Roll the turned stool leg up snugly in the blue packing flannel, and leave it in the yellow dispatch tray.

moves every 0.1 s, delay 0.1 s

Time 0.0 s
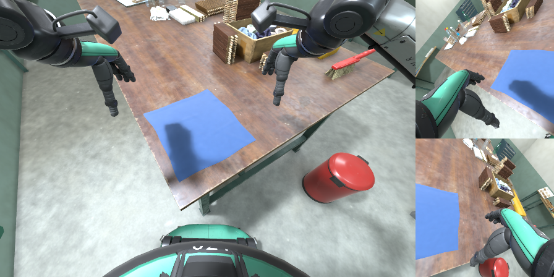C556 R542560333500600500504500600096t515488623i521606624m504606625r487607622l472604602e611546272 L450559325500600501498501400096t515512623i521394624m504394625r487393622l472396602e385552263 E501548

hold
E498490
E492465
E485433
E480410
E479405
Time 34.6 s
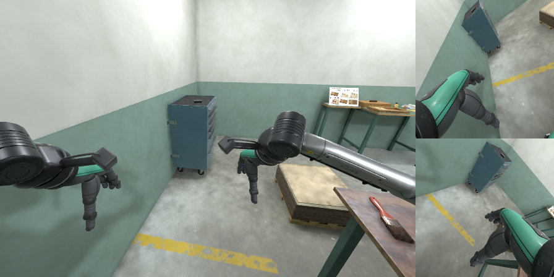C525 R530573337500600501492499600096t515488623i521606624m504606625r487607622l472604602e607551280 L440572318500600501509501400096t515512623i521394624m504394625r487393622l472396602e386569248 E495520

B542487480
B542487480
B542488480
B540488481
B539488482
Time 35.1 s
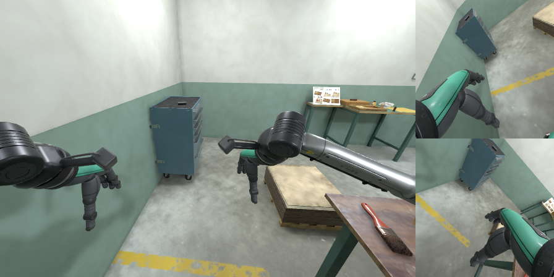C525 R530573337500600501492499600096t515488623i521606624m504606625r487607622l472604602e607551280 L440572318500600501509501400096t515512623i521394624m504394625r487393622l472396602e385570248 E495520

B539488482
B538489482
B536489483
B535490483
B534490484
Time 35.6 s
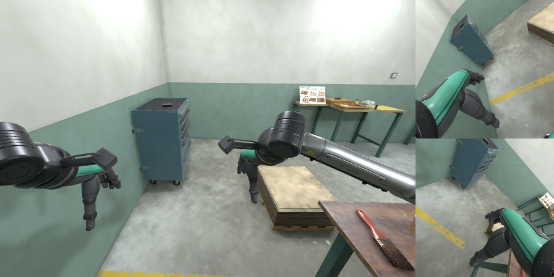C525 R530573337500600501492500600096t515488623i521606624m504606625r487607622l472604602e607551280 L440572318500600501509501400096t515512623i521394624m504394625r487393622l472396602e386569248 E495520

B533490484
B532490485
B531491485
B529492486
B528492487
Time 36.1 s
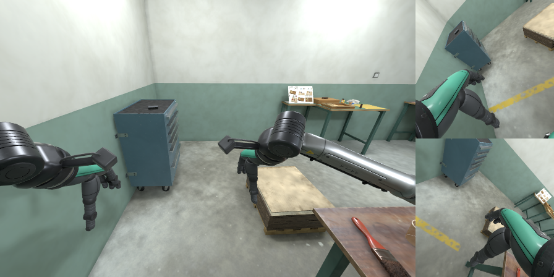C525 R530573337500600501492499600096t515488623i521606624m504606625r487607622l472604602e607551280 L440572318500600501509501400096t515512623i521394624m504394625r487393622l472396602e385569248 E495520

B526492488
B525493488
B523494489
B522494490
B520494490
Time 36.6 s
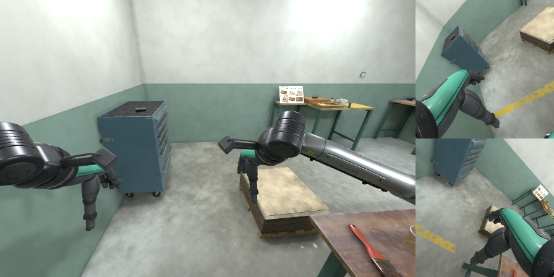C525 R530573337500600501492499600096t515488623i521606624m504606625r487607622l472604602e607551280 L440572318500600501509501400096t515512623i521394624m504394625r487393622l472396602e385569248 E495520

B519494491
B517495492
B516496493
B514496493
B512496494
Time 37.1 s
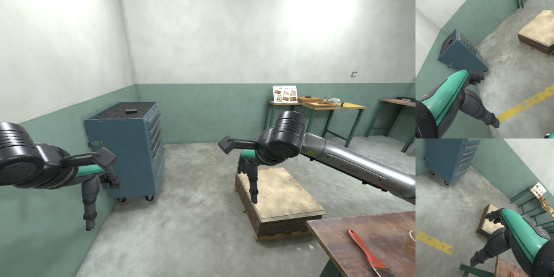C525 R530573337500600501492499600096t515488623i521606624m504606625r487607622l472604602e607551280 L440572318500600501509501400096t515512623i521394624m504394625r487393622l472396602e385569248 E495520

B510497495
B509498496
B507498497
B505498498
B503499498
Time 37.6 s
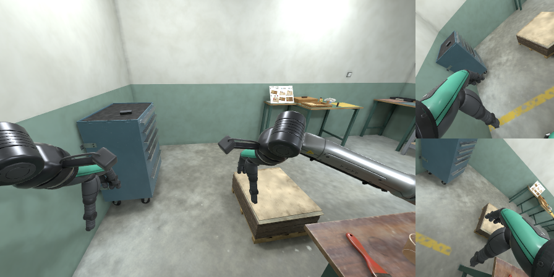C525 R530573337500600501492499600096t515488623i521606624m504606625r487607622l472604602e607551280 L440572318500600501509501400096t515512623i521394624m504394625r487393622l472396602e385569248 E495520

hold
B501500500
B502500501
B503500500
B504500500
